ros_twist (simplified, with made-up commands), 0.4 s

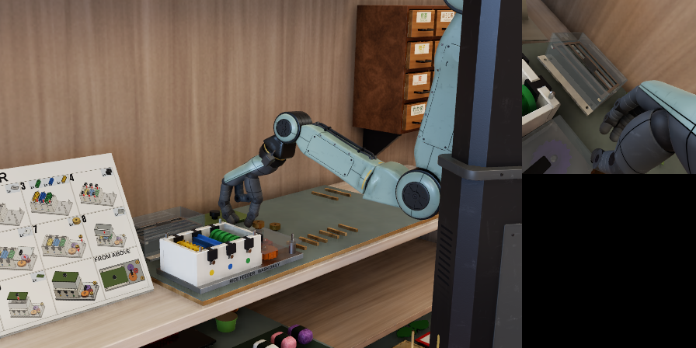R 452 371 76, 1 -1 -100, 64 77 0, 25, tips 25 36 148, 31 81 150, 8 80 150, -14 48 79. Base. Camera -1117 629 579, 95 -18 -24, -19 -98 1

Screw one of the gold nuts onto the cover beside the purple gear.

twist: {linear: {x: 0.037, y: -0.054, z: -0.001}, angular: {x: 0.00, y: 0.00, z: 0.00}}
gripper: {position: 0.027}
thumb: {thumb_x: -0.008, thumb_y: -0.011, thumb_z: 0.000}
index: {index_x: 0.000, index_y: 0.000, index_z: 0.000}
middle: {middle_x: 0.000, middle_y: 0.000, middle_z: 0.000}
ring: {ring_x: 0.000, ring_y: 0.000, ring_z: 0.000}
cmd_vel: {linear: {x: 0.000, y: 0.000}, angular: {z: 0.000}}
